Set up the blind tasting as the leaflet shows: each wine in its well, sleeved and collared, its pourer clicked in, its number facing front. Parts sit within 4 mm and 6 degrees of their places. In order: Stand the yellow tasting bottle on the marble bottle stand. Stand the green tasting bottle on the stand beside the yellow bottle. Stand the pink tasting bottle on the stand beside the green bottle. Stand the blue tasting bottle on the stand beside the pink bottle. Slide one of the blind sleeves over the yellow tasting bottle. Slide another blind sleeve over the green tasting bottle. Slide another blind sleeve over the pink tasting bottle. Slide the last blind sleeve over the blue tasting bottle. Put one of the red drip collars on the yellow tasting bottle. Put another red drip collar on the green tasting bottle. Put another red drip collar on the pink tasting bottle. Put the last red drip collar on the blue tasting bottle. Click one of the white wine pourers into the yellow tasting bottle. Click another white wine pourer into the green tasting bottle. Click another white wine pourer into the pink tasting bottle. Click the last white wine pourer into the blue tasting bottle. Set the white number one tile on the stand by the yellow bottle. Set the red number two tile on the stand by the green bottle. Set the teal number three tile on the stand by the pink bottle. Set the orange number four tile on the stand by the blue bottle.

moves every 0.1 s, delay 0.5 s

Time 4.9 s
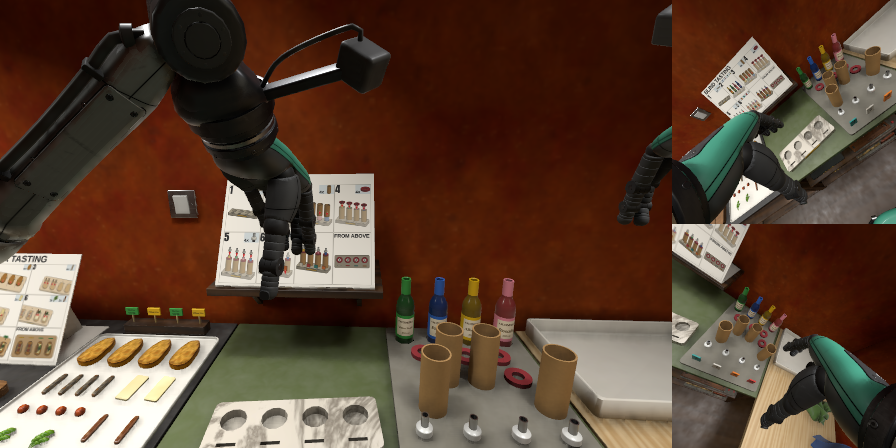C516 R588523334500600499518501598096t515488623i524605624m506606625r490540566l479539560e605495227 L489530333500600500481500402096t515512623i521394624m504394625r487393622l472396602e417535304 E511509

B541489554
B539489551
B536490547
B533491543
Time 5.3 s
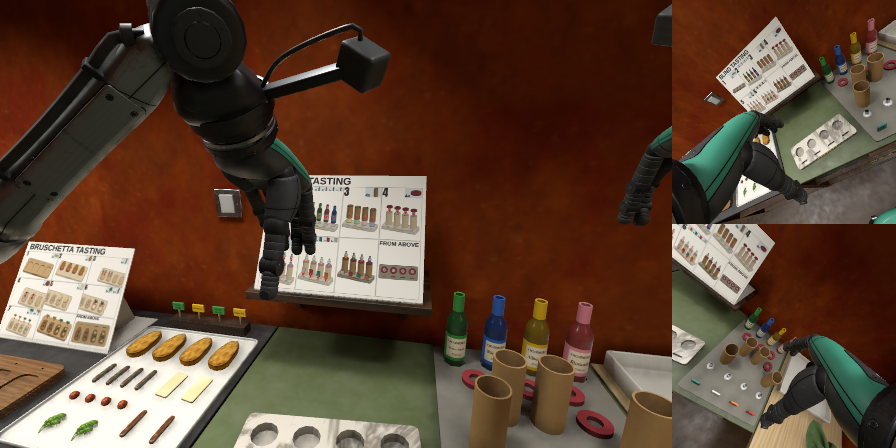C516 R588524334500600499518501598096t515488623i524605624m506606625r490540566l479539560e605495226 L489530333501600500481500402096t515512623i521394624m504394625r487393622l472396602e417535303 E511509

B529492538
B524493532
B518494525
B513496518
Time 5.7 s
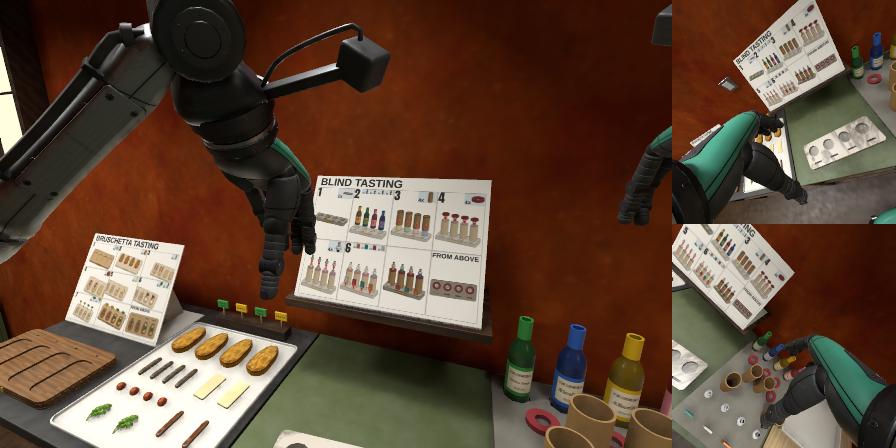C516 R588524334500600499518501598096t515488623i524605624m506606625r490540566l479539560e604495227 L489530333500600500481500402096t515512623i521394624m504394625r487393622l472396602e417535303 E511509

B508498510
hold
hold
hold
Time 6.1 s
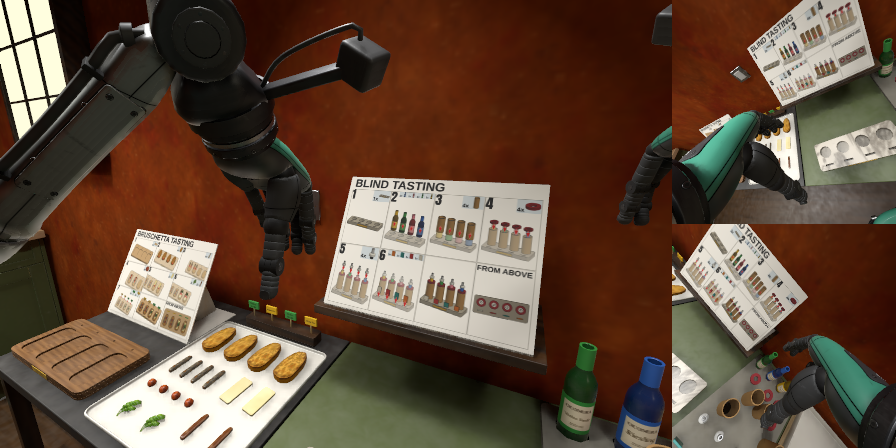C516 R588524334500600499518501598096t515488623i524605624m506606625r490540566l479539560e605495228 L489531333500600500481500402096t515512623i521394624m504394625r487393622l472396602e417535303 E511509

hold
hold
hold
hold
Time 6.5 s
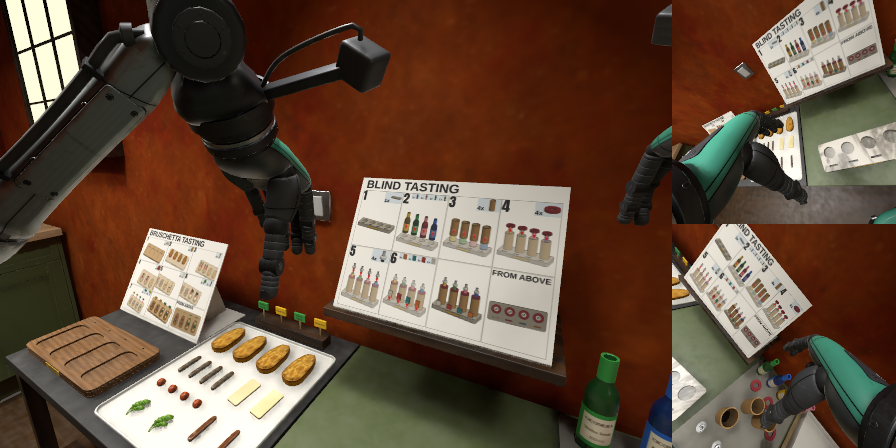C516 R588524334500600499518501598096t515488623i524605624m506606625r490540566l479539560e605495230 L489531333501600500481500402096t515512623i521394624m504394625r487393622l472396602e417535303 E511509

hold
E499501
E486511
E459531
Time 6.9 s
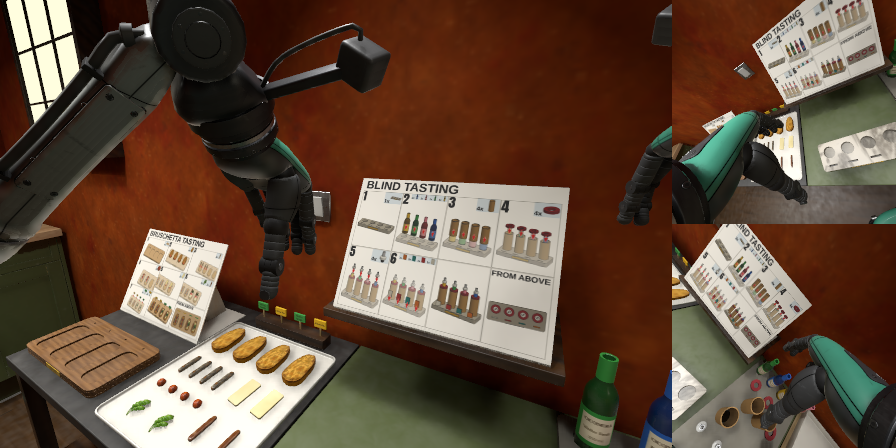C516 R588524334500600499518501598096t515488623i524605624m506606625r490540566l479539560e605495231 L489530333500600500481500402096t515512623i521394624m504394625r487393622l472396602e417535303 E511509

E426555
E402574
E396578
E411567
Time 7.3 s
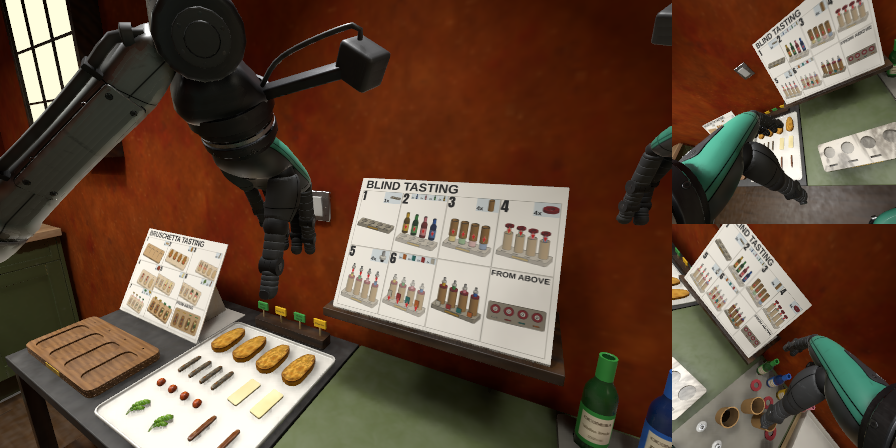C516 R587523334500600499518501598096t515488623i524605624m506606625r490540566l479539560e606495231 L489530333501600500482500402096t515512623i521394624m504394625r487393622l472396602e417535303 E511509

E443543
hold
hold
hold
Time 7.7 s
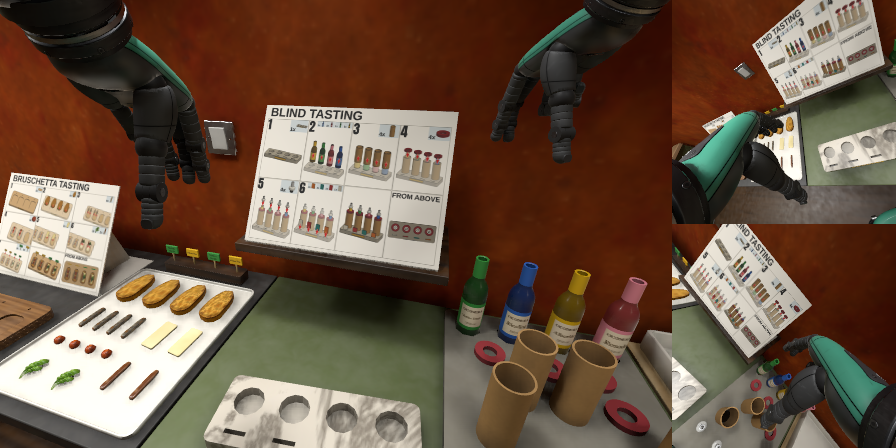C529 R552519355501600499488501599096t515488623i524605624m506606625r490540566l479539560e600490262 L458526326501600500511500401096t515512623i521394624m504394625r487393622l472396602e398530276 E493522

hold
hold
hold
hold
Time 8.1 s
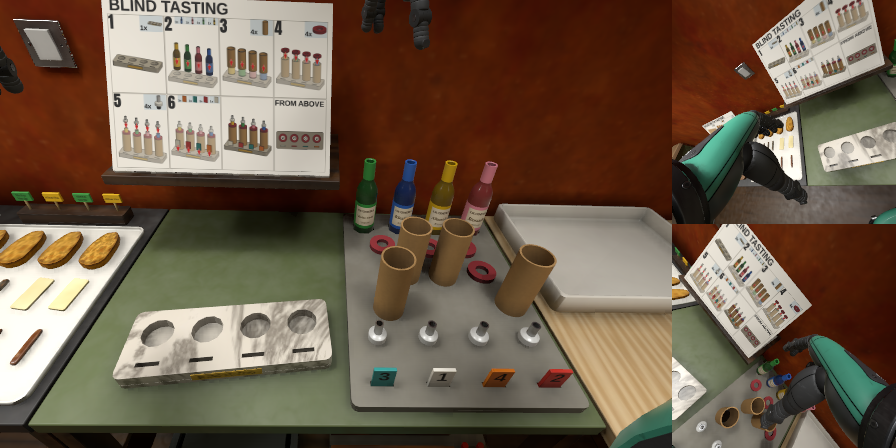C539 R519515365501600499464501593096t515488623i524605624m506606625r490540566l479539560e589486287 L436522313500600500536500407096t515512623i521394624m504394625r487393622l472396602e390526250 E479533

R504499501500501500500
R513498503501503501500
R527497506501506502500
R541497509501509503500
R554499511502511503500e525513488
R563503511501513504500e529518485
R569509509500514505500e532524485
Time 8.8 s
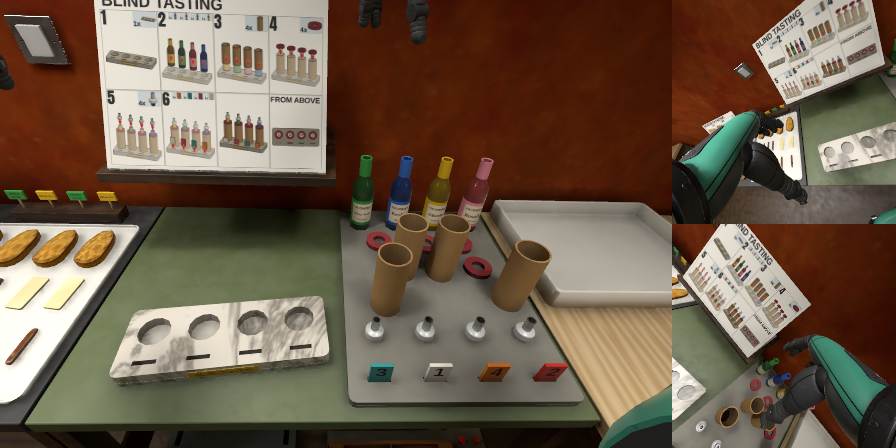C540 R520515366501600500465501594096t515488623i524605624m506606625r490540566l479539560e589486287 L435522313500600500536500407096t515512623i521394624m504394625r487393622l472396602e390526250 E478533

R571517507499515506500e534532486
R569527505498515507500e533539488
R562539504497513507500e529546492
R550548504495511505500
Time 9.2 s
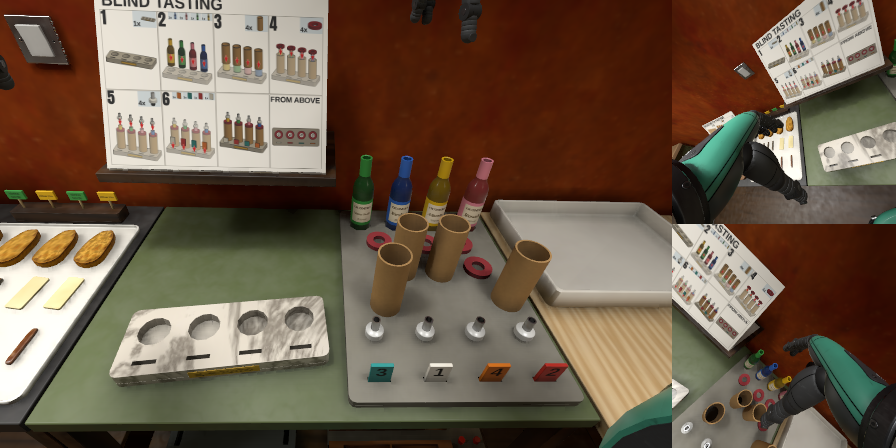C540 R538514370496600502478497597096t515488623i524605624m506606625r490540566l479539560e597490284 L435522313501600500536500407096t515512623i521394624m504394625r487393622l472396602e390526250 E478533

R534554504494508504500
R517556506494505502500
R499555507494502500500e501550515
R483550508495499498500e494546521
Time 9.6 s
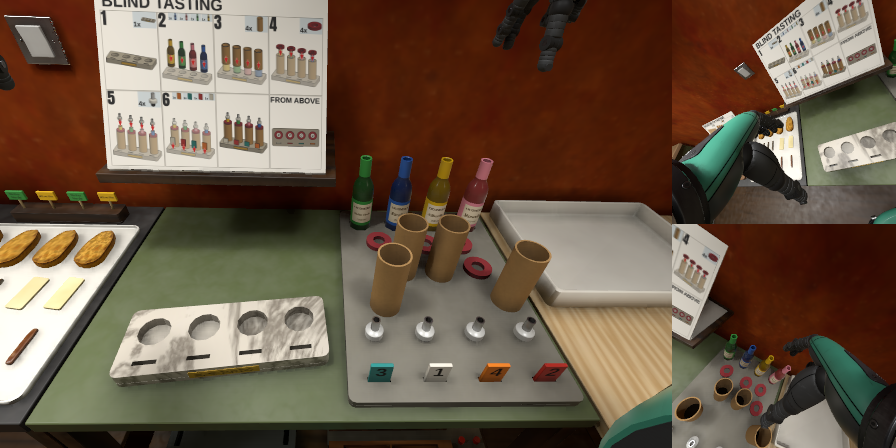C539 R567524373486599502499498600096t515488623i524605624m506606625r490540566l479539560e611504278 L435522313501600500536500407096t515512623i521394624m504394625r487393622l472396602e390526250 E478533

R469543509497497497500e485543527
R455533510499494495500e479538531
R447524509500493494500e474531532
R446512508502492494500e473521530
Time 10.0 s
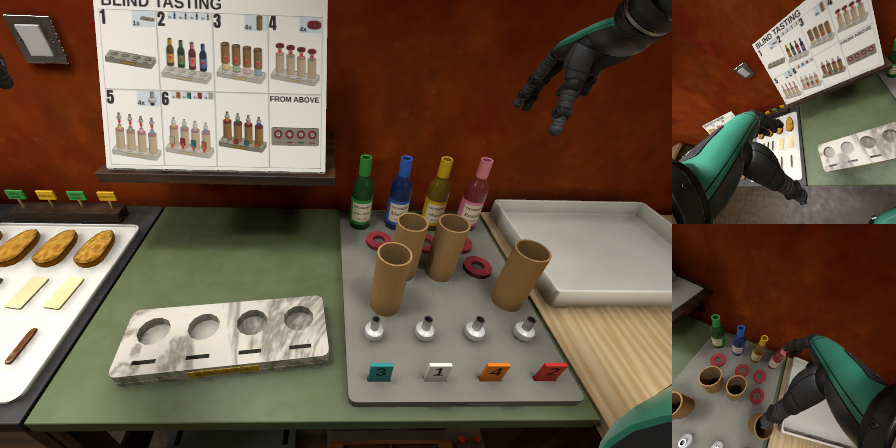C540 R578546374480598496509506599096t515488623i524605624m506606625r490540566l479539560e618527279 L435522313500600500536500407096t515512623i521394624m504394625r487393622l472396602e389526250 E478533

R447504505504492494500e473513527
R451500503505493494500e474508524
R458495501505494495500e477504520
R466494500504495495500e481502516
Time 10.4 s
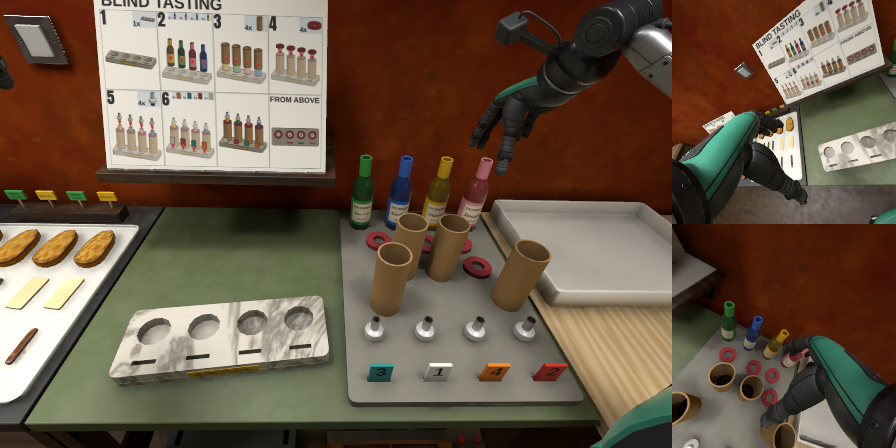C540 R564563378485599491503510599096t515488623i524605624m506606625r490540566l479539560e613545290 L435522313500600500536500407096t515512623i521394624m504394625r487393622l472396602e390526250 E478533

R474495500504496496500e486500512
R484496500503497498500
R494498499
R499499499
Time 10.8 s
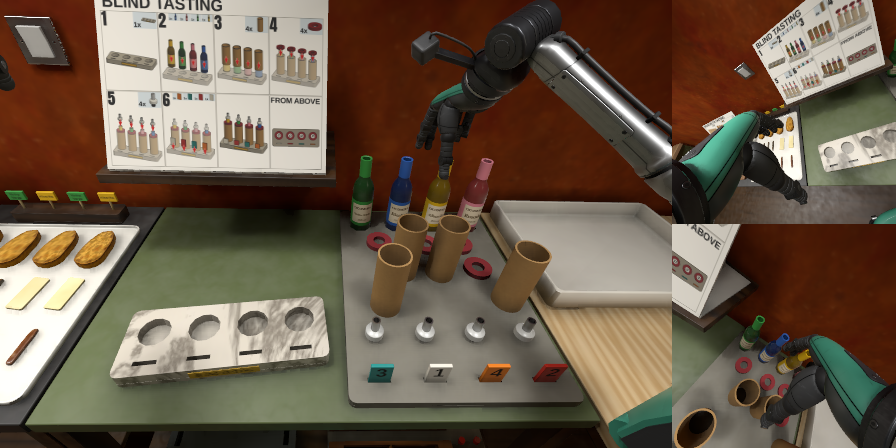C539 R542565381495600495493504600096t515488623i524605624m506606625r490540566l479539560e602552302 L435522313500600500536500407096t515512623i521394624m504394625r487393622l472396602e390526250 E478533

hold
hold
R507499508t500501500i500497501m500499500 L491509496e490499484
R515498516t500506501i500490501m500493500 L481518491e481500468
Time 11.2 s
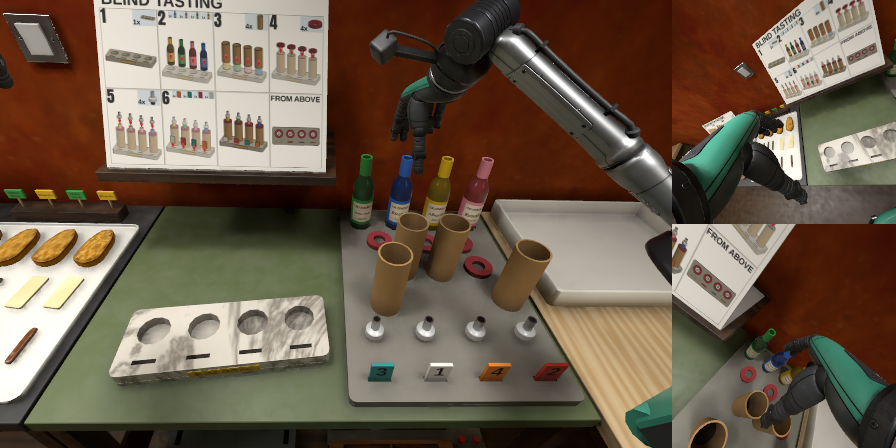C540 R533562381500600500488500599096t515488623i524605624m506606625r490540566l479539560e595552307 L435522313500600500536500407096t515512623i521394624m504394625r487393622l472396602e390526250 E478533

R523497525t500511501i500486501m500488500 L471526486e476501453
R529498531500500500500t500515501i500488500m500488500 L466531483e477507448
R533498535t500513500i500490500m500488500 L464533482e481514448
R534504536t500512500i500489500m500488500 L465535483e486519452
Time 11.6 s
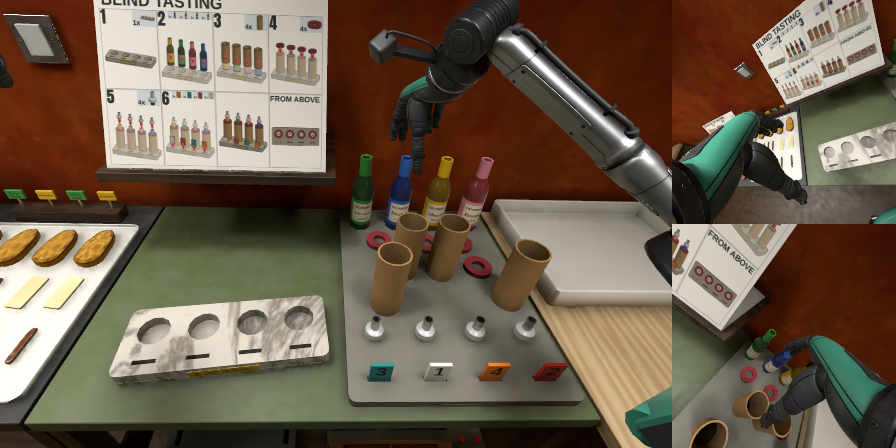C540 R533562381500600500487500599096t515488623i524605624m506606625r490540566l479539560e595552307 L435522313500600500536500407096t515512623i521394624m504394625r487393622l472396602e390526250 E478533

R534508537t500513500i500489500m500488500 L465533484
R533516535t500506500i500491500m500488500 L464534483
R531520533t500504500m500495500 L464533482
R528522529t500503500m500496500 L464533482
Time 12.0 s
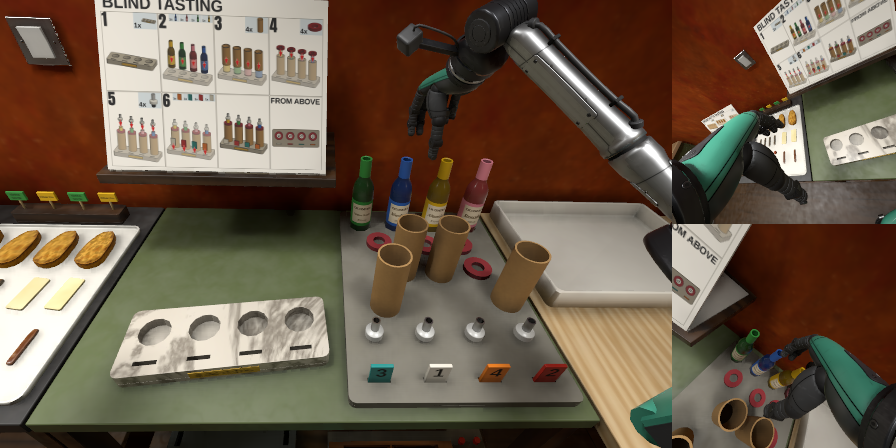C539 R543562393500600499487501599076t515501624i524590626m506594625r490540566l479539560e595550308 L422534307500600500536500407096t515512623i521394624m504394625r487393622l472396602e381527232 E478533

R521520522 L465534482
R513515514t499500500i500499500 L464534483
R506509507t500507499i500495499m500496499r500501498l500501499 L464533483
R502504503t500502500i500499500m501499500r500501500 L465532483
